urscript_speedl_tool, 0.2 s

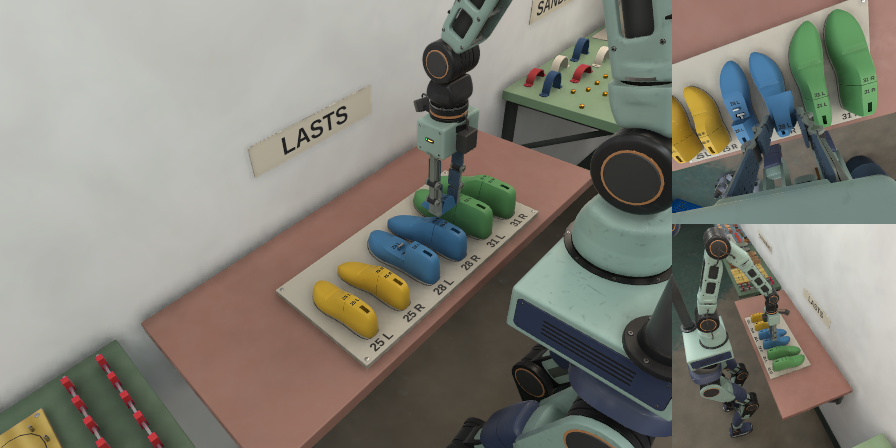R 152 601 768, 1 100 0, 75 -1 66, 41. Base. Camera 724, -6 64 76, 100 10 0

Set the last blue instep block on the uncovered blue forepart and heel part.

speedl(in_tool([0.032, -0.226, 0.017, -0.03, 0.03, -0.07]), a=5)
rq_move(206)
set_base([0.000, 0.000, 0.00])
